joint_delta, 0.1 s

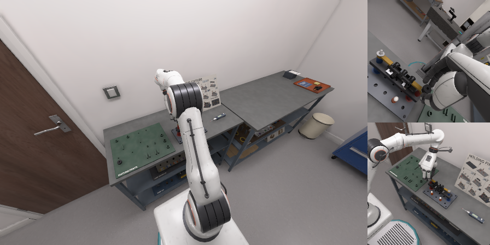R joints 9 36 73 -61 134 111, 565 -141 164, -1 3 -100, -99 -17 0, 28, tips 22 42 177, 34 90 178, 9 91 178, -15 61 79, -31 59 72. Torso joints 525. Base. Head -28 45. Camera 15 117 745, 63 -34 -70, -47 -88 0

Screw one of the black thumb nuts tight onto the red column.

R452437598473351414502t500499500i500502500m500500500r500499502l500499502 B500500500 E500500
